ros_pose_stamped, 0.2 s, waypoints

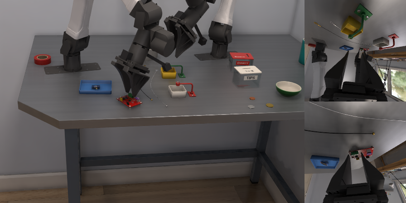R 342 -161 27, 18 -45 -88, 93 37 0, 32. L 220 30 94, 21 -70 -69, 97 25 4, 36. Camera 1465 -523 611, -83 32 -46, 33 94 5
right_pose: {position: {x: 0.3416, y: -0.1608, z: 0.0266}, orientation: {x: 0.546, y: 0.800, z: -0.139, w: 0.206}}
right_gripper: {position: 0.0320}
left_pose: {position: {x: 0.2196, y: 0.0303, z: 0.0942}, orientation: {x: 0.567, y: 0.722, z: -0.229, w: 0.324}}
left_gripper: {position: 0.0360}

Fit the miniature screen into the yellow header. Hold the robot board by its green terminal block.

right_pose: {position: {x: 0.3431, y: -0.1628, z: 0.0395}, orientation: {x: 0.546, y: 0.800, z: -0.139, w: 0.206}}
right_gripper: {position: 0.0314}
left_pose: {position: {x: 0.2195, y: 0.0304, z: 0.0941}, orientation: {x: 0.571, y: 0.720, z: -0.233, w: 0.319}}
